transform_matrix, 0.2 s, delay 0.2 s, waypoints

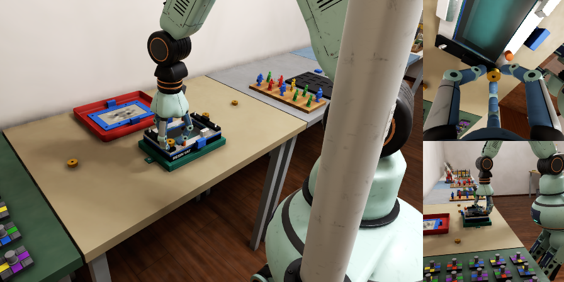R 380 91 79, 0 0 -100, -100 -3 0, 30, tips 0 -23 146, 20 12 146, -20 11 146. Base. Camera -133 478 509, 57 -61 -55, -69 -72 8
matrix: 0.034 -0.999 -0.001 0.380 -0.999 -0.034 0.004 0.091 -0.004 0.001 -1.000 0.079; gripper: 0.030; thumb: 0.000 -0.023 0.146; index: 0.020 0.012 0.146; middle: -0.020 0.011 0.146
base: 0.000 0.000 0.000

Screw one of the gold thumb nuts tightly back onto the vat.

matrix: 0.010 -1.000 -0.001 0.380 -1.000 -0.010 0.004 0.091 -0.004 0.001 -1.000 0.078; gripper: 0.018; thumb: 0.000 -0.016 0.146; index: 0.014 0.009 0.146; middle: -0.016 0.009 0.146
base: -0.001 0.000 0.000
